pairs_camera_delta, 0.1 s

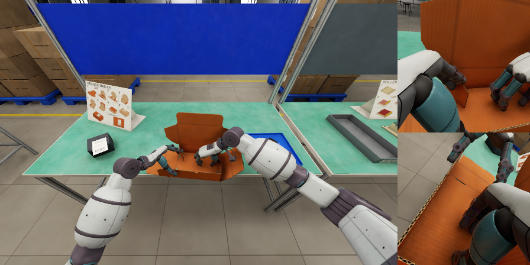R 44 179 767, 0 71 71, -99 -10 10, 45, tips 21 25 153, 30 91 155, 6 91 155. L -119 156 724, 68 50 54, -8 78 -62, 113, tips 22 12 151, 34 -121 156, 6 -121 155. Base. Head 0 45. Camera 691, 0 -71 -70

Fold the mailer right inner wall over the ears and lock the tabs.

R: position x=+0 y=+8 z=+8 rotation rx=-0.1 ry=-0.5 rz=+0.2 grip=-15 thumb thumb_x=-1 thumb_y=+5 thumb_z=+0 index index_x=+0 index_y=-2 index_z=+1 middle middle_x=+0 middle_y=+0 middle_z=+0 | L: position x=+1 y=+7 z=+7 rotation rx=-2.2 ry=-0.3 rz=+0.6 grip=+1 thumb thumb_x=-1 thumb_y=-1 thumb_z=+1 index index_x=-4 index_y=+3 index_z=-1 middle middle_x=+0 middle_y=+2 middle_z=+0 | base forward=+0 left=+0 turn_left=+0.0
